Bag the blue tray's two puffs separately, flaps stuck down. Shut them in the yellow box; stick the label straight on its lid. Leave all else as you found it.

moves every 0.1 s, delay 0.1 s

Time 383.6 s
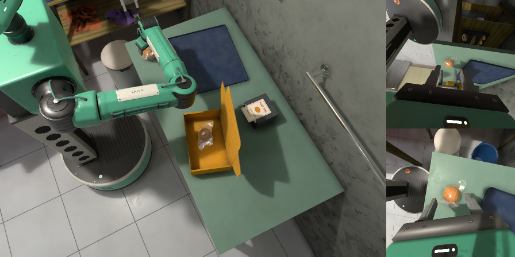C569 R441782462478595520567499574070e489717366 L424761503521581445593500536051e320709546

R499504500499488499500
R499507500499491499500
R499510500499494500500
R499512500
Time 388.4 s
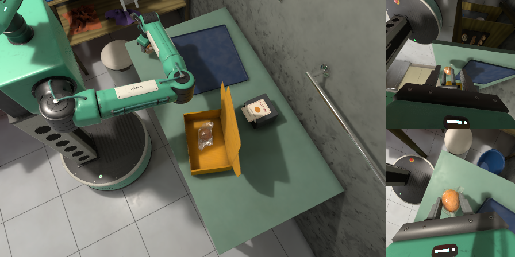C569 R441780464476596514551500586043e488715370 L424761503521581445593500536051e320709546

R509463484500505499500
R518473472500509500500
R524485462500513500500e512488458
R529492456500515500500e511491450
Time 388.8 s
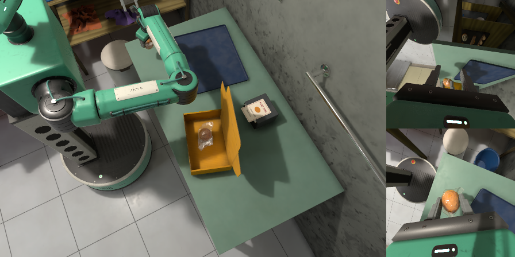C569 R445766458478596516557500582043e492707363 L424761503521581445593500536051e320709546

R531494454499515500500e509493445
R531496453499516500500e505495444 Le501497501
R531496452499516499500
R531496452500516499500
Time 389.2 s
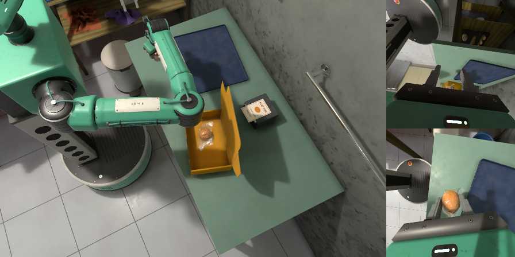C569 R458764439482596520574500567043e496704340 L424761503521581445593501536051e320709547

R531496452500516499500
R531496452499516499500
R531496452499516500500
R532496452499515500500e485495447
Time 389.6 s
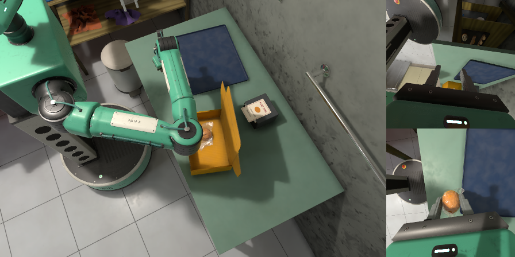C569 R471762419489597523588499548043e493703315 L424761503521581445593500536051e320708547

R531496452499515499500e483493450 Le502503500
R531496452499515499500e481493454
R530497452500515499500
R529496451500513500500
